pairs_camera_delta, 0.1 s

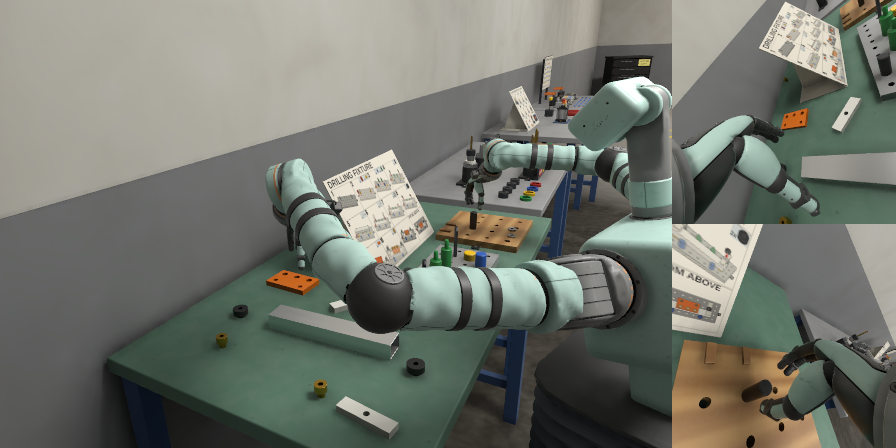R 436 -63 1531, 4 94 35, -25 -33 91, 45, tips 13 11 104, 20 68 105, 6 68 105. L -76 63 984, 4 94 35, 19 33 -92, 81, tips 13 10 103, 18 -89 104, 3 -90 105. Base. Camera 589, -4 -94 -34

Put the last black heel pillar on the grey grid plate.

R: position x=-1 y=+7 z=+2 grip=-7 thumb thumb_x=+0 thumb_y=+6 thumb_z=+0 index index_x=+0 index_y=-5 index_z=+0 middle middle_x=+0 middle_y=-5 middle_z=+0 | L: position x=+0 y=+0 z=+0
